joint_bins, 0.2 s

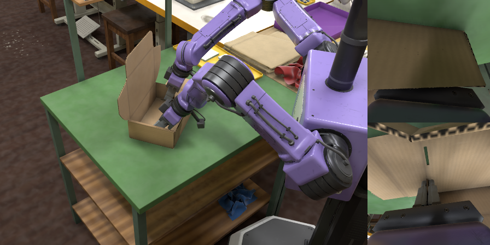R joints 126 39 39 105 -71 -57 75, 562 -217 19, 33 -1 -94, 2 100 0, 7. L joints 128 -7 44 97 -81 -58 115, 550 -19 28, 62 9 -78, 3 99 14, 0. Torso joints 594. Base. Camera 226 894 884, 18 -74 -65, -96 -26 3

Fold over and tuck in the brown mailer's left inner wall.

123 127 128 127 121 130 131 0 127 130 127 128 126 130 126 1 129 128 128 128
